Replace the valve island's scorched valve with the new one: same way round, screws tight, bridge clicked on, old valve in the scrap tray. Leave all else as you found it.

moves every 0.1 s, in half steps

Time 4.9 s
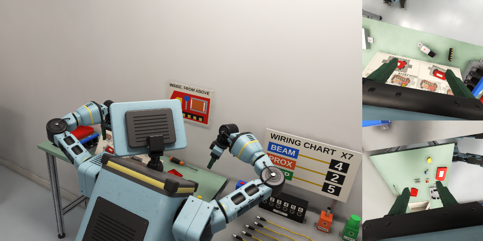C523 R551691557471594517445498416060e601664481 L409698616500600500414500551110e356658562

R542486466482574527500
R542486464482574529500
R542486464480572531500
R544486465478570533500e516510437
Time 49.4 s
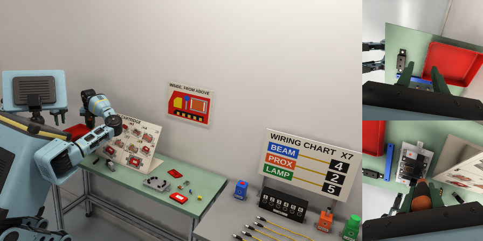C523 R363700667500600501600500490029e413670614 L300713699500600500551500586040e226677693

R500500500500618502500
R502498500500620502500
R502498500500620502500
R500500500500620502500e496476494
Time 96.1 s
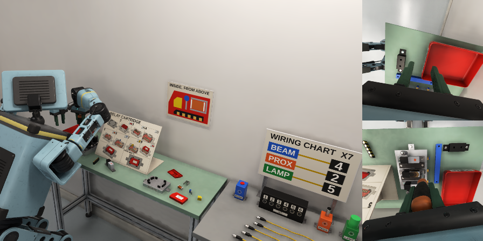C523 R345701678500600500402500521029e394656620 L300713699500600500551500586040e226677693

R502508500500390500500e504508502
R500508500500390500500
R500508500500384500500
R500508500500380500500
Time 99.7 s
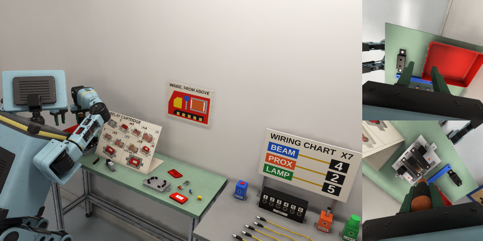C523 R345700678500600500409500458029e393654619 L300713699500600500551500586040e226677693

R500498500500620500500
R500498500500618500500
R500500500500618500500e487474489
R500500500500618500500
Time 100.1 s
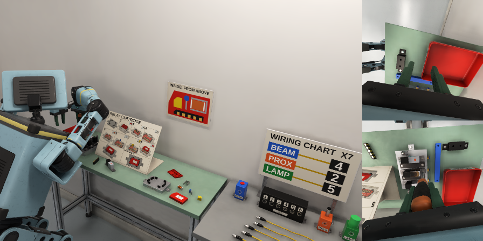C523 R345700678500600500411500545029e391649617 L300713699500600500551500586040e226677693

R500498498500620500500
R500498500500620500500
R500500500500620500500e481472487
R500500500500618500500
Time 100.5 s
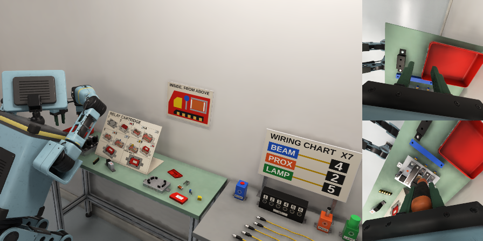C523 R345700678500600500491500600029e386641613 L300713699500600500551500586040e226677693

R500500500500610500500
R500510500500570500500
R500518500500516500500e508510504
R498514500500454502500e537548522
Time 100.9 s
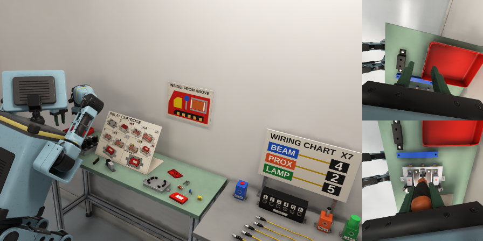C523 R344701678500600500530499595029e385641613 L300713699500600500551500586040e226677693

R502510500498406502500e542560529
R502510500498384502500e531550522
R502510500498378502500e521538515
R500510500498378500500
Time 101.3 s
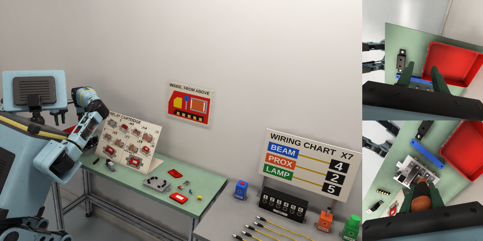C523 R345701678500600500455500589029e392650617 L300713699500600500551500586040e226678693

R500508500498378500500
R502508498500378500500
R502508498500380500500
R502508500498384500500e504516506
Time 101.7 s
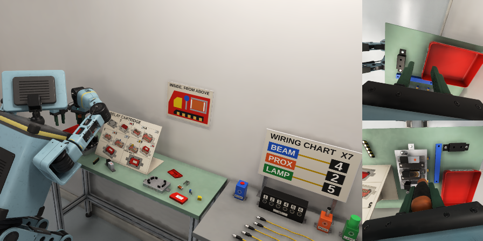C523 R345701678500600501402500521029e394656619 L300713699500600500551500586040e226677693

R502508500498390500500e502512506
R500510500498390498500e504518506
R500510500500382498500e506524508
R502510500500378500500e505524510
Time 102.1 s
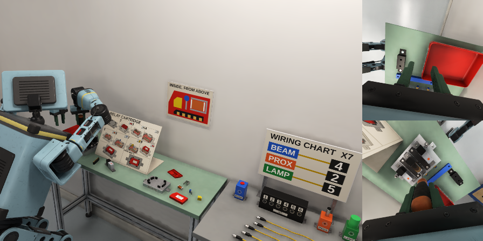C523 R344701678500600501419501441029e394658621 L300713699500600500551500586040e226678693

R502510500498378500500
R502510500498380500500
R502510500500380500500
R502510500500378500500
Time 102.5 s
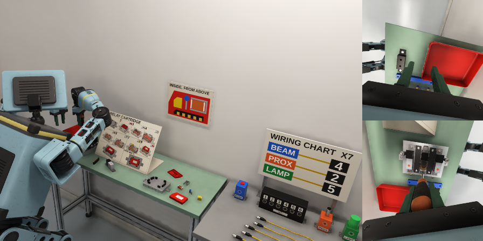C523 R345701678500600501495501400029e395663622 L300713699500600500551500586040e226677693

R502510502500378500500
R500510502500378498500
R500510502500378498500
R502510502500378500500
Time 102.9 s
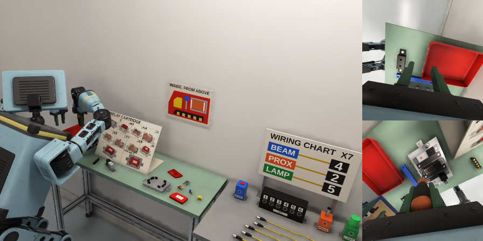C523 R345701678500600501575501434029e395667624 L300713699500600500551500586040e226677693

R502510502500380500500e502514504
R502510502500380500500e502510502
R500510502500380500500
R500510502500414500500
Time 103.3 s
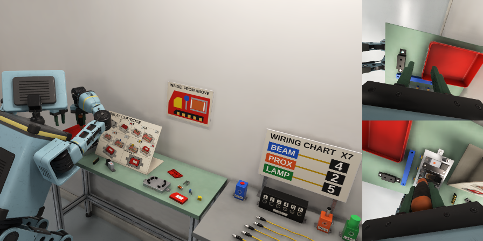C523 R345701678500600500599500516029e395668624 L300713699500600500551500586040e226677693

R500510500500460500500
hold
hold
R502500502
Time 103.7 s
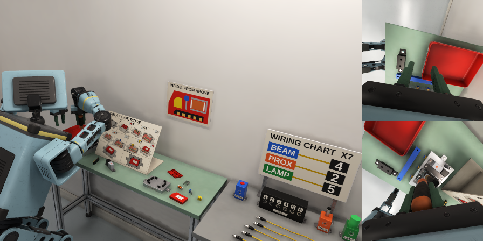C523 R345701678500600501594500533029e395669624 L300713699500600500551500586040e226677693

R502492502498508502500e498486496
R500490500498550500500
R500492500500594500500
R500498500500614500500
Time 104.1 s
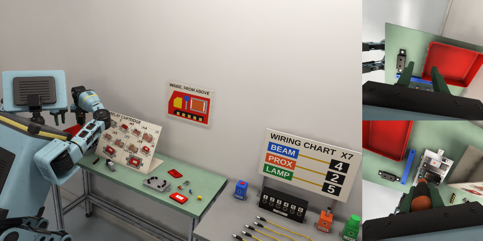C523 R345700678500600500600500498029e395666624 L300713699500600500551500586040e226678693

R502500500500620500500
R500498500500618500500
R498498500500620500500e501478490
R500500500500620500500
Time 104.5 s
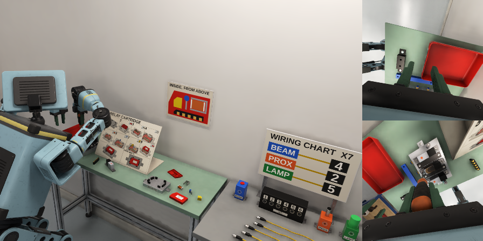C523 R345699678500600500551500414029e395661622 L300713699500600500551500586040e226677693

R500500500500620500500
R500500500500618500500
R500498500500620500500
R500498500500620500500e497478490
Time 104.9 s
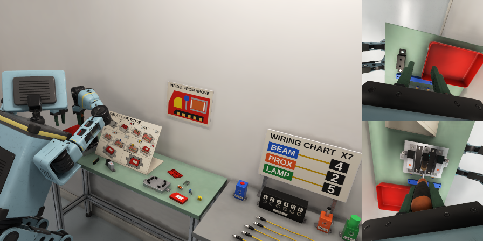C523 R345700678500600500465500406029e394658621 L300713699500600500551500586040e226677693

R500500500500618500500
R500500500500618500500
R500500500500620500500e493474490
R500498500500620500500
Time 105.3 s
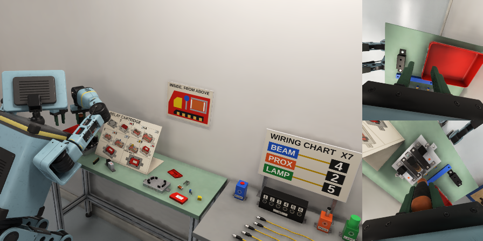C523 R345700678500600500409500458029e393654619 L300713699500600500551500586040e226677693

R500498498500620500500
R500500498500620500500
R500500500500620500500
R500500500500618500500e485472487
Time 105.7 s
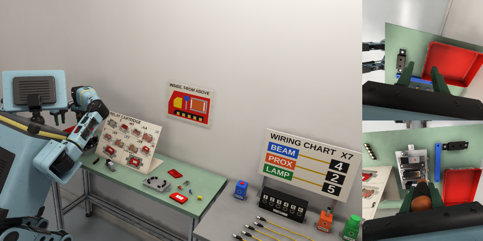C523 R345700678500600500411500545029e391649617 L300713699500600500551500586040e226677693

R500498500500618500500
R500498500500618500500
R500498500500620500500
R500500500500620500500
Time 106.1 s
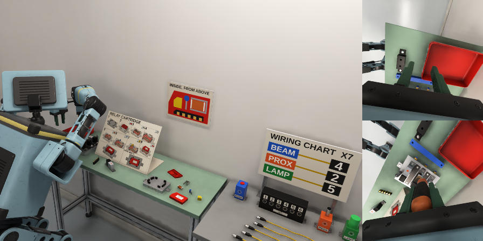C523 R345699678500600500479500598029e387643614 L300713699500600500551500586040e226678693

R500502500500612500500
R500510500500568500500
R500516500500516500500
R500514500500454500500e521526513
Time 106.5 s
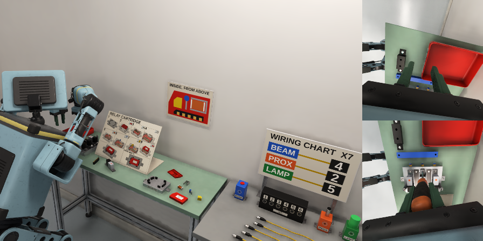C523 R345701678500600500530500595029e385641613 L300713699500600500551500586040e226677693

R502512500498406500500e529538518
R502512500498384502500e525536518
R502512500498378500500
R500512500500378500500
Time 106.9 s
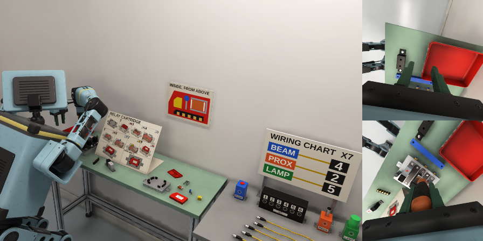C523 R345701678500600500454500589029e390647616 L300713699500600500551500586040e226677693

R502510500498380500500
R502510500498378500500
R502510500498378500500
R502510500500378500500
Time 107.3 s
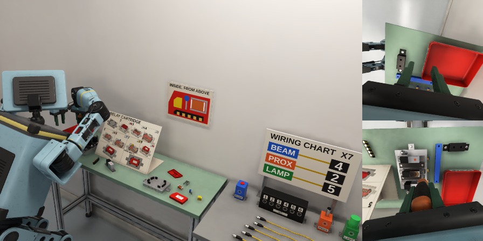C523 R345701678500600500402500520029e393653619 L300713699500600500551500586040e226677693

R502510500500378500500e510524509
R502510500500378500500e508522508
R502510500500378498500e508524508
R502510500500378498500e505524510
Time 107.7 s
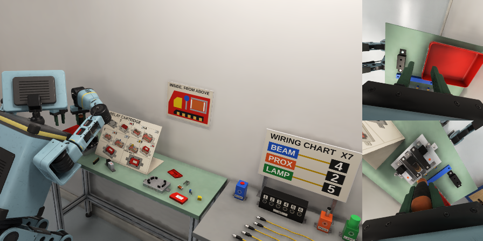C523 R345701678500600501431501428029e395658621 L300713699500600500551500586040e226677693

R502510502498380500500
R502510502498378500500
R502510500500378500500
R502510500500378500500
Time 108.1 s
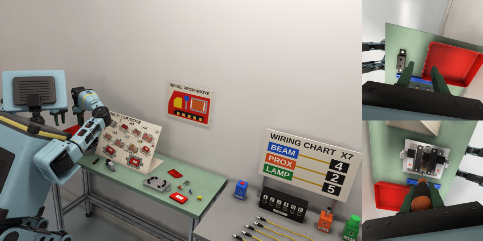C523 R345701678500600501502501400029e395662622 L300713699500600500551500586040e226677693

R502510500500380500500
R500510502500380500500
R500510502500378500500e502514504
R500510502500378500500
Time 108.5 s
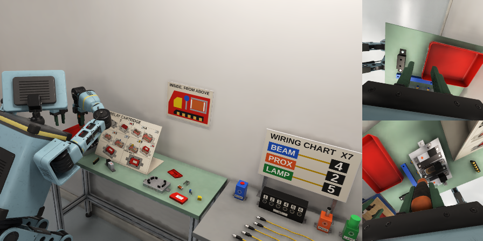C523 R345701678499600500579501439029e395665623 L300713699500600500551500586040e226677693

R500510500500378500500
R500512500500378500500
R500512502500386500500
R502512502500428500500
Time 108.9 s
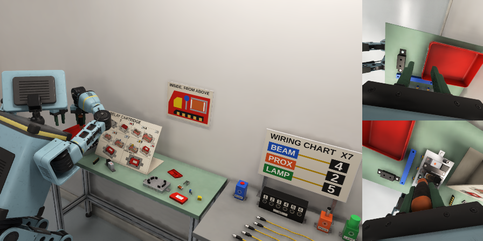C523 R345701678500600501598500521029e395668624 L300713699500600500551500586040e226677693

R502512502498472500500
hold
hold
hold
R500500500e502496496
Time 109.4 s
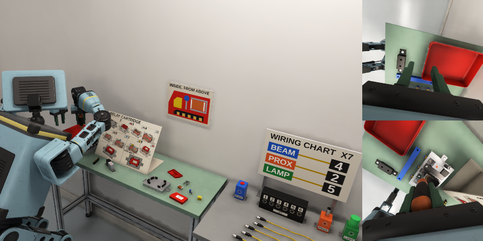C523 R345701678500600500594500533029e395669624 L300713699500600500551500586040e226677693

R500492500500508500500e500484494
R502490500500550502500e500480494
R502494500500594502500e502482492
R500498500500616500500
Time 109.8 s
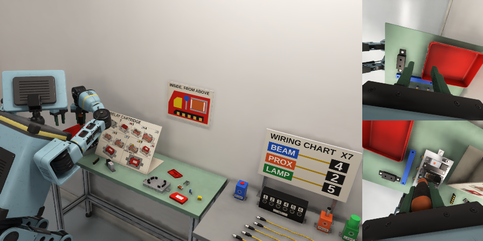C523 R345700678499600500600501498029e395665623 L300713699500600500551500586040e226677693

R500498500500620500500
R498498500500620500500
R500500500498620500500
R500500500500620500500e498480492
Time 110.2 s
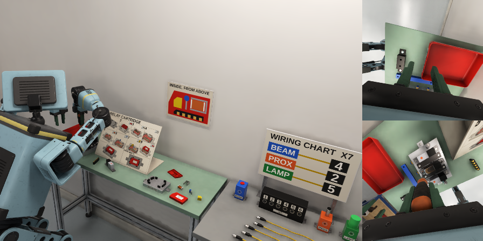C523 R345699678500600500561500421029e395662622 L300713699500600500551500586040e226677693

R500500500500620500500
R500498500500620500500
R500500500500618502500
R500500500500618500500e497478490
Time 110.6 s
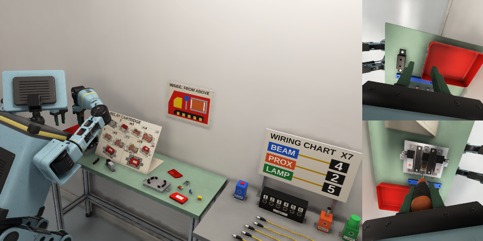C523 R345700678500600500476500403029e394658621 L300713699500600500551500586040e226677693

R500498500500618500500
R500498500500620500500
R500500500500620500500e491474489
R500500500500620500500
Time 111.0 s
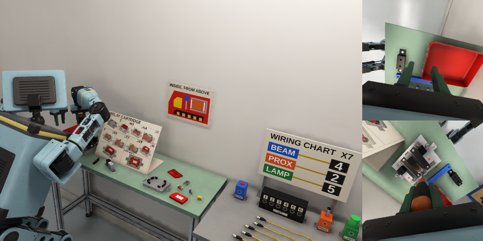C523 R345700678500600500405500469029e392651618 L300713699500600500551500586040e226678693

R500498500500618500500
R500500500500618500500
R500500498500620500500e487472487
R500500498500620500500
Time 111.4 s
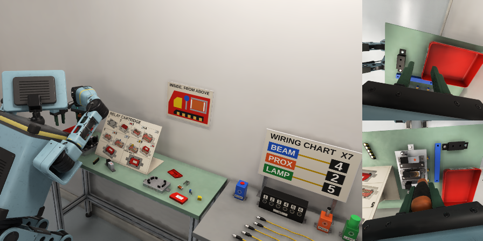C523 R345700678500600500411500545029e390648616 L300713699500600500551500586040e226678693

R500498500500618500500
R500498500500620500500
R500500500500620500500e479470487
R500500500500620502500
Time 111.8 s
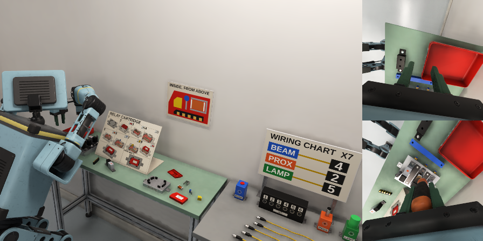C523 R345700678500600500479500598029e386642614 L300713699500600500551500586040e226677693

R500500500500610502500
R500510500498570500500
R500518500498518500500e506512506
R500514500500454500500e537546522
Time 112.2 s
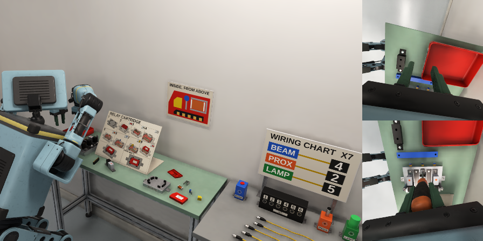C523 R345701678500600500531500595029e384640613 L300713699500600500551500586040e226677693

R500512498500404500500e546560527
R502512500498382502500e533550522
R502514500498378502500
R502512500498378500500
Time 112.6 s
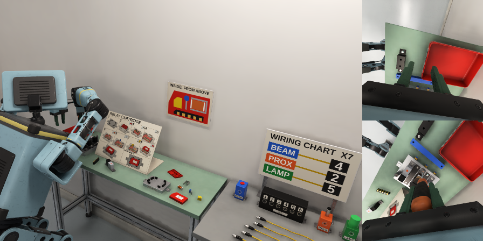C523 R345701678500600500454500589029e391649617 L300713699500600500551500586040e226678693

R500512500498380500500
R502512500498378500500
R502512500498380500500
R502512500498386500500
